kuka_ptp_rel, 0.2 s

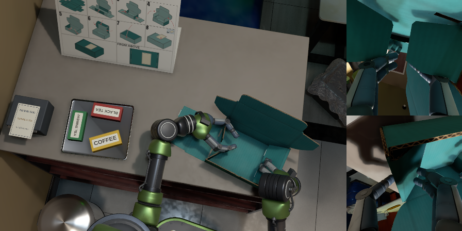R joints -26 -6 127 -37 -112 -62, 457 -112 50, 48 19 -86, 10 96 26, 41, tips 0 -28 145, 12 34 147, -12 27 146. L joints 8 -3 103 68 -64 -164, 496 50 76, -5 -97 -24, 99 -2 -12, 24, tips 0 20 145, 12 -21 147, -12 -22 147. Torso joints 570. Base. Camera 134 137 1365, 28 9 -96, 33 -94 0

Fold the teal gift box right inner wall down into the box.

R: PTP_REL {A1 -1.49, A2 0.07, A3 -0.82, A4 -2.55, A5 -0.01, A6 0.34}
R: GRIP(40.7)
R: SET_thumb({thumb_x 0.0, thumb_y -5.9, thumb_z 1.3})
R: SET_index({index_x 0.0, index_y -2.9, index_z 0.1})
R: SET_middle({middle_x 0.0, middle_y 4.5, middle_z 0.9})
L: GRIP(27.5)
